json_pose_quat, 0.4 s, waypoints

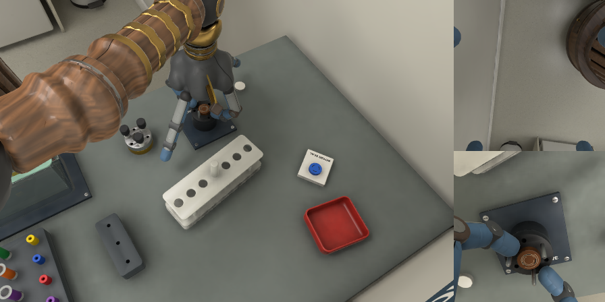R 623 -123 50, 0 0 -100, -90 44 0, 37, tips 0 -28 163, 146 0 158, 0 28 163, -147 0 157. L 467 357 109, 0 0 -100, 0 -100 0, 195, tips 0 110 179, 110 0 179, 0 -110 179, -110 0 179. Base. Camera 688 -595 688, -1 50 -86, 100 6 2
{"right": {"position": [0.623, -0.123, 0.050], "rotation": [0.001, 0.529, -0.849, 0.000], "gripper": 0.037, "thumb": [0.000, -0.028, 0.163], "index": [0.146, 0.000, 0.158], "middle": [0.000, 0.028, 0.163], "ring": [-0.147, 0.000, 0.157]}, "left": {"position": [0.467, 0.357, 0.109], "rotation": [0.002, 1.000, 0.000, 0.000], "gripper": 0.195, "thumb": [0.000, 0.110, 0.179], "index": [0.110, 0.000, 0.179], "middle": [0.000, -0.110, 0.179], "ring": [-0.110, 0.000, 0.179]}, "base": [0.000, 0.000, 0.000]}

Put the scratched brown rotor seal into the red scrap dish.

{"right": {"gripper": 0.006, "thumb": [0.000, -0.016, 0.157], "index": [0.143, 0.000, 0.160], "middle": [0.000, 0.012, 0.154], "ring": [-0.141, 0.000, 0.161]}, "left": {"position": [0.467, 0.357, 0.110]}}
